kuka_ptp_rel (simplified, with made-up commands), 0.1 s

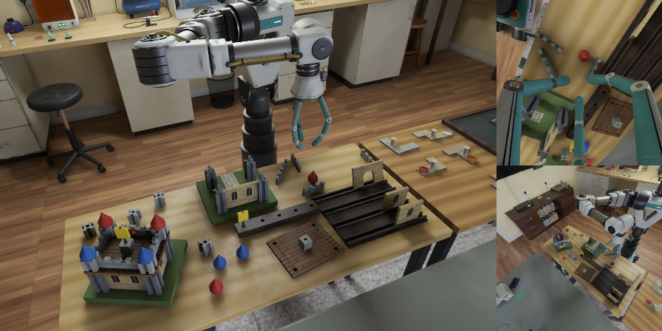R joints 106 46 -93 114 -85 91 -102, 443 -121 159, 6 -1 -100, 98 -18 6, 34, tips 0 -23 199, 21 12 200, -20 11 200. Torso joints 276. Base. Camera 1082 -665 720, -69 38 -61, 51 86 -4

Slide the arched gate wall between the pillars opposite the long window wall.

PTP_REL {A1 0.03, A2 -1.84, A3 0.01, A4 -0.60, A5 -1.04, A6 -0.20, A7 1.23}
